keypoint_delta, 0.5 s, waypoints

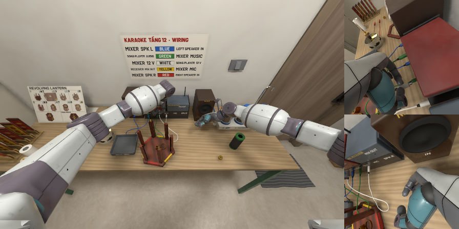R 169 637 520, -82 40 -42, -1 71 71, 15, tips 24 33 133, 26 83 135, 9 55 93. L -98 629 634, 23 97 6, 96 -23 13, 0, tips 24 -43 133, 29 -68 135, 9 -56 79. Base. Head 0 45. Camera 742, 0 71 71, 100 0 0

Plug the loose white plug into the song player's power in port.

R499498499500504504500498497t500500500i501500500m500500500 L500498505500500502500500502t503486494i502514491m500500500 B500500500 E500500
